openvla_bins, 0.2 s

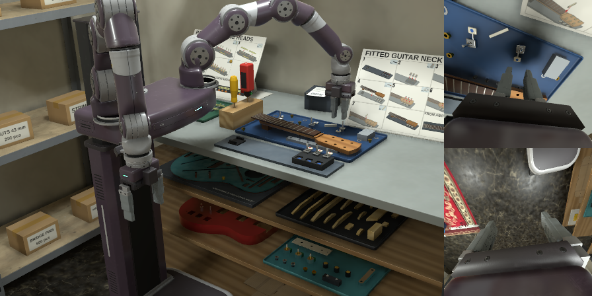R -198 150 1428, 5 92 39, 61 -33 72, 94. L 421 -119 2010, 4 92 38, 85 17 -50, 26. Base. Camera 767, -5 -92 -39

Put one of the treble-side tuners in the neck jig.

128 128 128 128 128 128 255 137 128 147 129 127 128 71 128 128 128
